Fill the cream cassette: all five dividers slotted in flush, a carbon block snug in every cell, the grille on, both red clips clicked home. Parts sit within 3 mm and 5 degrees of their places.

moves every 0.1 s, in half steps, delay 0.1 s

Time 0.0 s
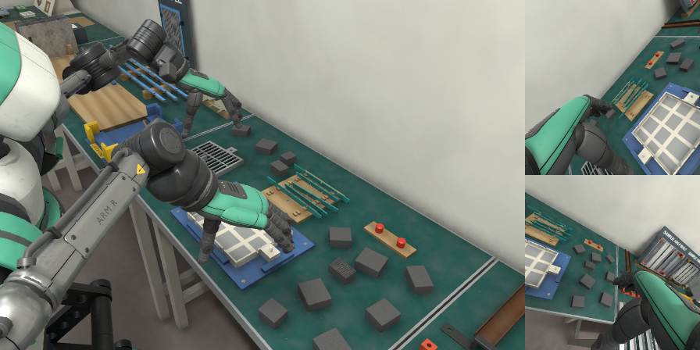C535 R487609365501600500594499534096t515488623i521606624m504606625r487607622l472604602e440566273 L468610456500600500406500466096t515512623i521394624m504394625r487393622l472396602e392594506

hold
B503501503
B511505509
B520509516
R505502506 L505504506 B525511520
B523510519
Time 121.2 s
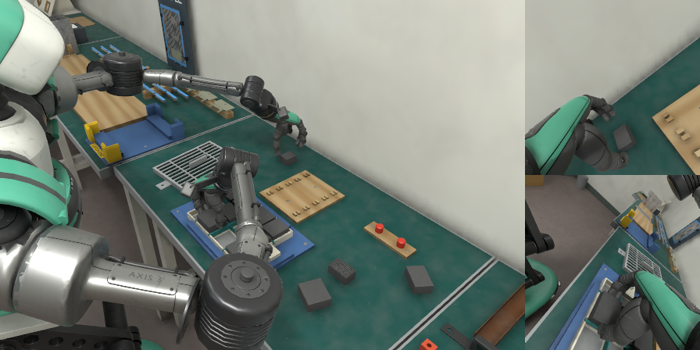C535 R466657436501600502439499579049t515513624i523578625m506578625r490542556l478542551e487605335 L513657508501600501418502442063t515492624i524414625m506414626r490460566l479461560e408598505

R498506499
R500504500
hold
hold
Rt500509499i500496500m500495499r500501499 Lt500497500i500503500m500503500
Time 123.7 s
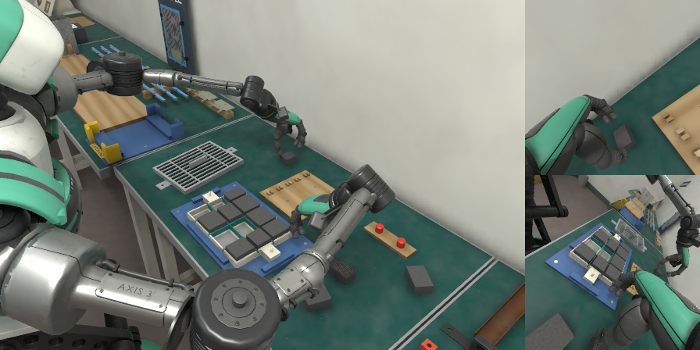C535 R522651406500600502439498579063t515507624i524586625m506586625r490540566l479539559e486601325 L513657508501600501418502442052t515486625i524420625m506420625r490460566l478461560e408598505

R565504468
R544514477498500499500
R525518486
R510516493
R504506498
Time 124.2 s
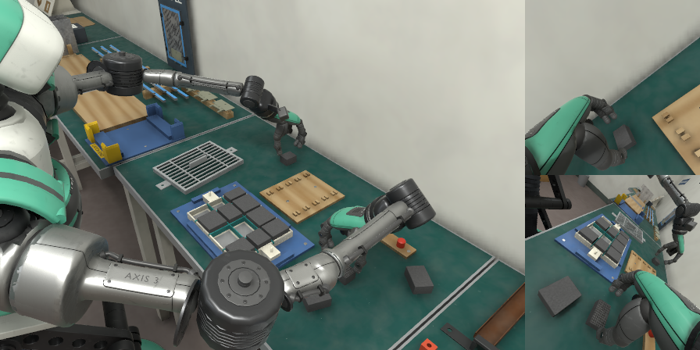C535 R535654400500600501439499579063t515507624i524586625m506586625r490540566l479539559e487601332 L513657508501600501418502442052t515486625i524420625m506420625r490460566l478461560e408598505

R500500500500500500500e502492501
hold
hold
hold
R499512502
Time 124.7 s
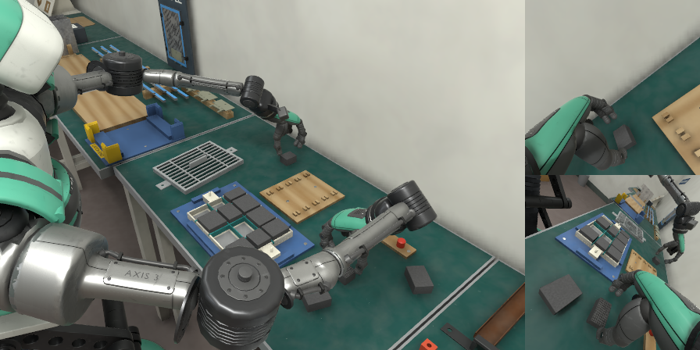C535 R535654400500600501439499579063t515507624i524586625m506586625r490540566l479539559e487600333 L513657508501600501418502442052t515486625i524420625m506420625r490460566l478461560e408598505

R499522502
R499526502
R500522500
R498518499
R498514499
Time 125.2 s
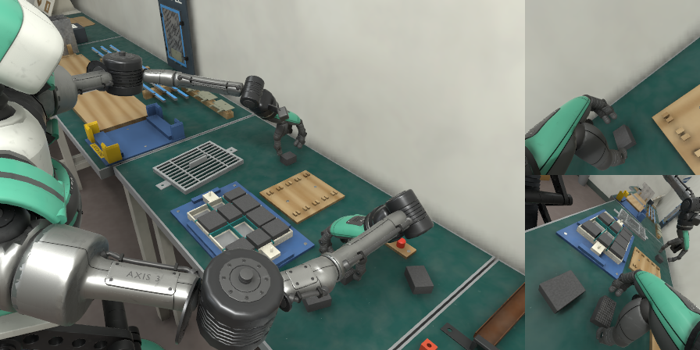C535 R535660400500600501439499579063t515507624i524586625m506586625r490540566l479539559e487602334 L513657508501600501418502442052t515486625i524420625m506420625r490460566l478461560e408598505

hold
hold
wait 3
Rt500505500i500495500m500495500
hold
Ri500495500m500495500
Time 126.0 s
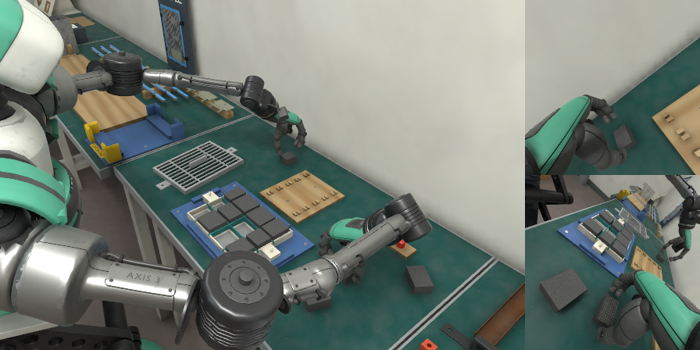C535 R535661400500600501439499579059t515509624i523583625m506584625r490540566l479539559e487603334 L513657508501600501418502442052t515486625i524420625m506420625r490460566l478461560e408598505

Rt500504500i500495500m500495500
Rt500504500i500495500m500495500
Rt500504500i500495500m500495500
Rt500504500i500495500m500495500
Rt500499500i500498500m500495500
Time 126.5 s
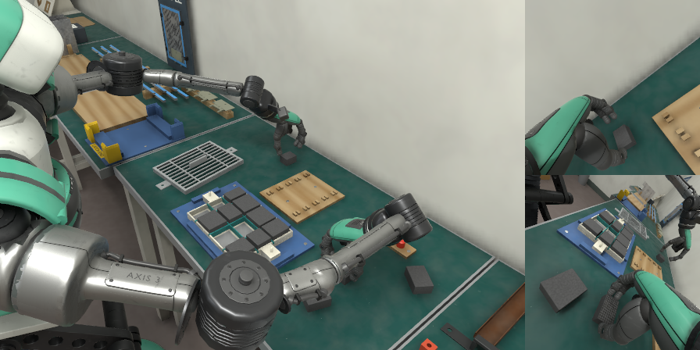C535 R535661400500600501439499579047t515514625i524576625m506577625r490540566l479539559e487603334 L513657508501600501418502442052t515486625i524420625m506420625r490460566l478461560e408598505

Rt500502500m500499500
Rt500508499i500498499m500498499r500500499l500501499
Rt501513498i500496499m500497498r500500497l501500497
Rt501513498i500495499m500496498l501501497
R500490500i499493499m500494498r500500497
R500472500m500493499r500500497l501501498
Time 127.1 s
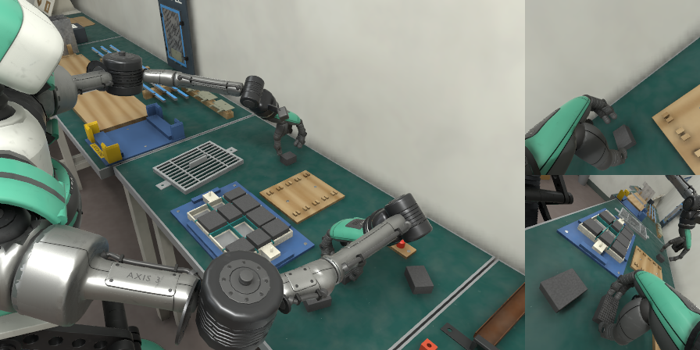C535 R535661400500600501439499579045t515516624i524576625m506576625r490540563l479539556e487603334 L513657508501600501418502442052t515486625i524420625m506420625r490460566l478461560e408598505

R491454506499504502500l500500498
R474444516499508502500m500494499r500500497l500500498
R448450531500520500500
R420468546500536500500t501512499r500501497l500501498e489490427
R399488557500552500500e484492424
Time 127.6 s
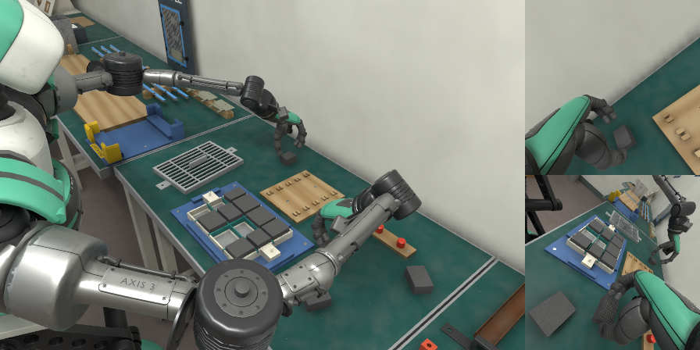C535 R528650404500600501447499585044t515515624i523575625m506575625r491540559l479540554e487600328 L513657508501600501418502442052t515486625i524420625m506420625r490460566l478461560e408598505

R390496563500564500500
R391498564502570501500r499501498l500501498
R398500559502568501500
R404500554502566501500
R407500553502566501500
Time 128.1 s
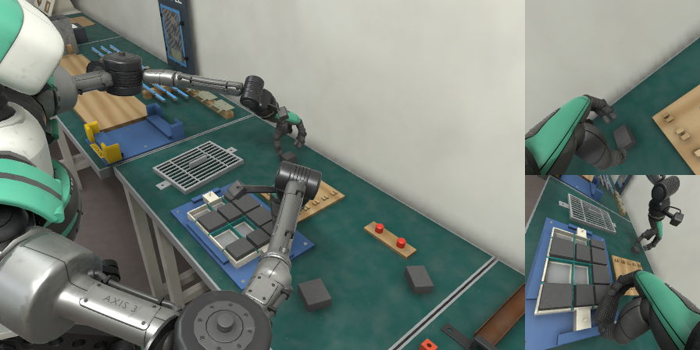C535 R502649420501600500499500600044t515515624i523575625m506575625r490542556l478541551e484598315 L513657508501600501418502442052t515486625i524420625m506420625r490460566l478461560e408598505

R406500555502568501500r500502499e511514540
R402498560500572500500
R397498563501574498500
R400496563501568498500
R408498559501558498500
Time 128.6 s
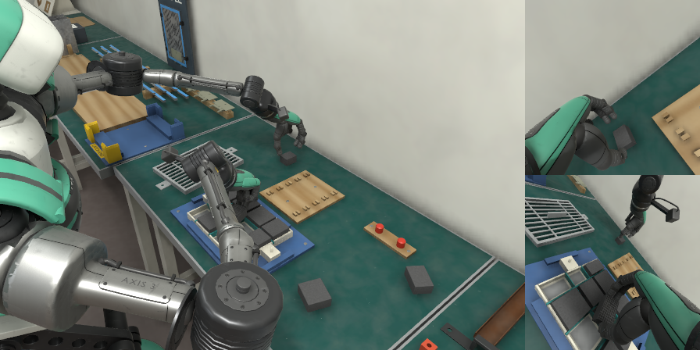C535 R477649434501600501556499583044t515515624i523575625m506575625r490543555l478541551e487601328 L513657508501600501418502442052t515486625i524420625m506420625r490460566l478461560e408598505

R422500549500544500500e493518619
R433502541500532500500
R450504528500522500500
R465510517500512500500
R484510508500506500500
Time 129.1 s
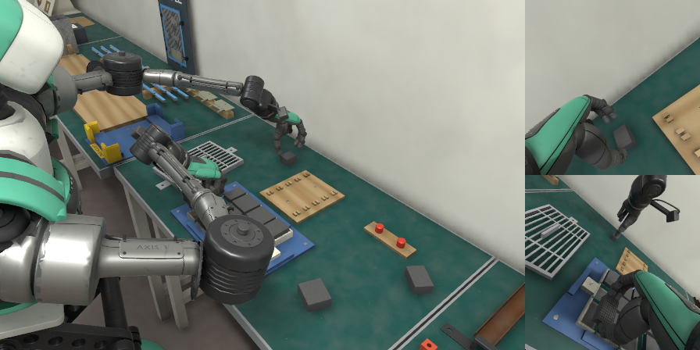C535 R460650445501600501579498561044t515515624i523575625m506575625r490543555l478541551e485606355 L513657508501600501418502442052t515486625i524420625m506420625r490460566l478461560e408598505

hold
hold
hold
R499500502 L500500500
R499502502 L500504500
R499504502500498500500 L500510500
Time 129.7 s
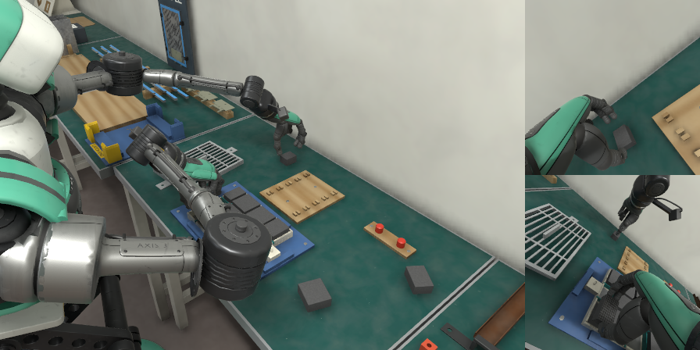C535 R459651446501600501580498560044t515515624i523575625m506575625r490543555l478541551e484608357 L513657508501600501418502442052t515486625i524420625m506420625r490460566l478461560e408598505

R500508500 L500512500
R501510498 L500510500
R500510497 L500510500
R498508499 L500510500
R498510499 L500510500500498500500
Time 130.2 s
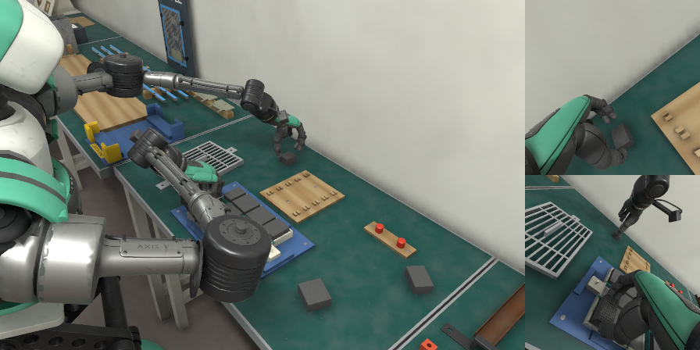C535 R459653446501600501579498561044t515515624i523575625m506575625r490543555l478541551e484608357 L513660508501600501418502442052t515486625i524420625m506420625r490460566l478461560e408599505

R500510500 L500510500
R500510500 L498510499
R500510500 L500508497
R500510500
R500510500 L500502500
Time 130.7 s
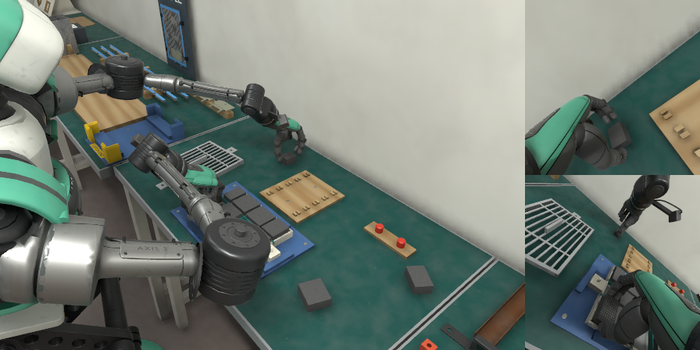C535 R459656446501600501579498561044t515515624i523575625m506575625r490543555l478541551e483610357 L513662508501600501419502442052t515486625i524420625m506420625r490460566l478461560e409600504

R500510500
R498508499
hold
Rt500512498i500494499
hold
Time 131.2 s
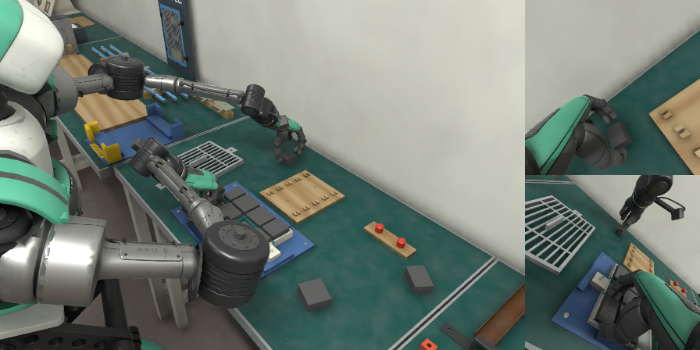C535 R459658446501600501579498561044t515515624i523575625m506575625r490543555l478541551e483611357 L513663508501600501419502441052t515486625i524420625m506420625r490460566l478461560e409600504

hold
R500500500t500507499i500497500m500497499 Lt500495500i500504500m500504500
Rt500501500i500499500m500499500 Li500505500m500505500
Rt500499500i500501500m500501500 Lt500495500i500505500
Rt500499500i500502500m500502500 Lt500496500i500505500m500505500
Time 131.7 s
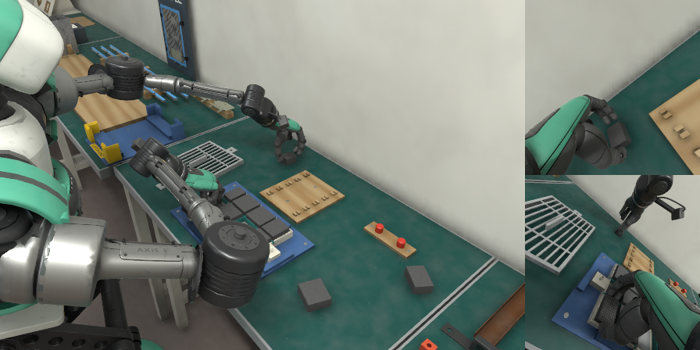C535 R459658446501600501579498561045t515515624i524575625m506575625r490543555l478541551e483611357 L513663508501600501419502442046t515483625i524423625m506423625r490460566l478461560e409600504

Rt500498500i500503500m500502500 Lt500496500i500505500m500505500
Rt500498500i500503500m500503500 Lt500496500i500505500m500505500
Rt500493500i500507500m500508500r500498502l500499501 Lt500496500i500505500m500505500
Rt500495500i500507500m500508500r500499504l500499503 Lt500499500i500501500m500501500
Rr500498507l501498506 Lt500495499i500502499m500502499r500500499l501500499
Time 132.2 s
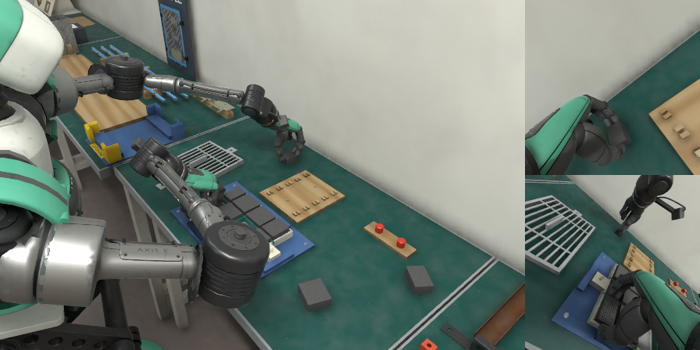C535 R459658446501600501579498561053t515511624i524580625m506580625r490543556l478541551e483611357 L513663508501600501419502442036t515479625i524429626m506429625r490460566l478461560e409600504

Ri500503500r500499506l500500504 Lt500490498i499503499m500503499r500500497l501500497
Rr500499503l500500502 Lt501487497i499505499m500505498
Rr500500502l500500502 Lr500500497
R501492498r500500502 L500492500i500507499m500506498r500500497l501500498
R504472495 L500476500l501499498
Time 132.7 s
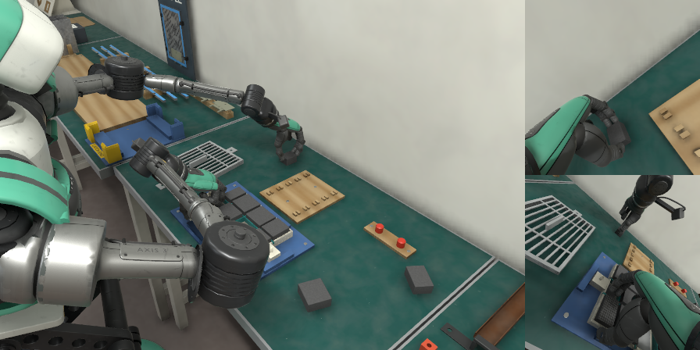C535 R459658446501600501579498561063t515508624i524586625m506586625r490541563l478540556e483611357 L513663508501600501419502441034t515477624i523429625m506429625r490460563l479461557e409600504

R515460486500502500500r500500502l500500502e512476487 L496456495r500500497l501499498
R538468461500504500500e517474456 L488440486i499506499r500500497l500500498
R563482437500508500500 L472438470
R582490418500512500500r500499501l501500501 L451454442r500499497l500500498e465478521
R589496412500514500500 L435472423e460484521
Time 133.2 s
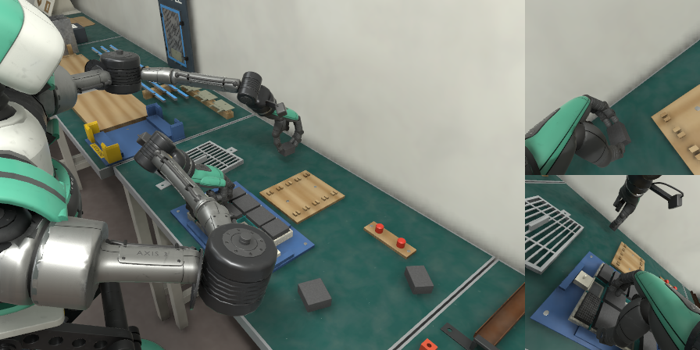C535 R466652439501600501581498559063t515508624i524586625m506586625r490541565l478540559e486607348 L511652506502600501419502441034t515478624i524429625m507429625r490460559l479460554e406597507

R592498408500516500500 L433490422499500502500e467492515
R592500408498518499500 L440496429r500499499l500499499
R593500407498520499500 L442502430
R594500408500520500500 L440502429499498502500
R594498408500520500500e470474409 L435502426r499499499l500499499
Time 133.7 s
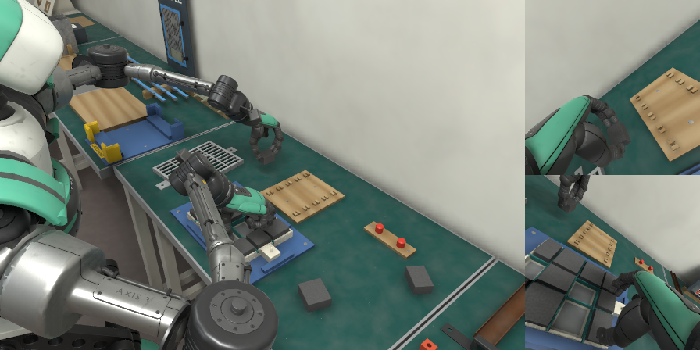C535 R489651416502600501589498546063t515508624i524586625m506586625r490540566l479540560e484603320 L496648487502600501419502441034t515478624i524429625m507429625r490458557l479459552e398595510

R590498410500520500500e469474420 L435502423
R587498415500516497500e467480434 L433502422
R578502423498514499500e468486442 L435502423
R568502433500510500500e473484456 L438502425
R553508447500508500500 L443504432
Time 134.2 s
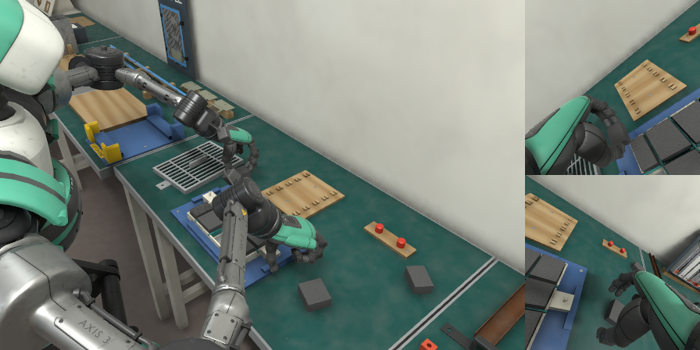C535 R512651394502600501595497532063t515508624i524586625m506586625r490540566l479540560e476597300 L480648468502600500420502440034t515478624i524429625m507429625r490458556l478458551e396596511

R536516464 L451506442500498503500e518506493
R519518481 L461508455e518504493
L474516468e514504495
L484520481e507510498
R500498503 L496510492
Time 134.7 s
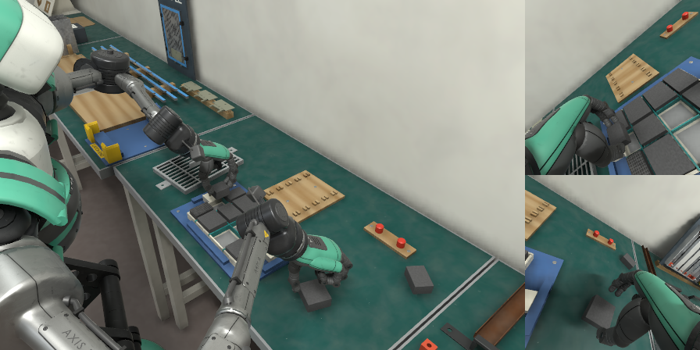C535 R520654385502600501596498529063t515508624i524586625m506586625r490540566l479540560e473596295 L468651454501600501420501440034t515478624i524429625m507429625r490458556l478458551e399598509

hold
hold
hold
R498500499 L499500502498500499500
R500504500
R500508500 L498502499498500496500
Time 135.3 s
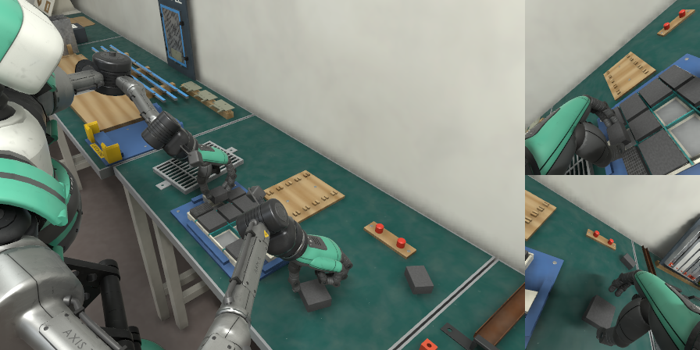C535 R520654385502600501596497529063t515508624i524586625m506586625r490540566l479540560e473596295 L468652453501600500420501440034t515478624i524429625m507429625r490458556l478458551e399599509

R500512500502500501500 L498504499
R501512498 L498506499
R501510498 L500506500
R500510500 L500508500
R498510499 L500510500
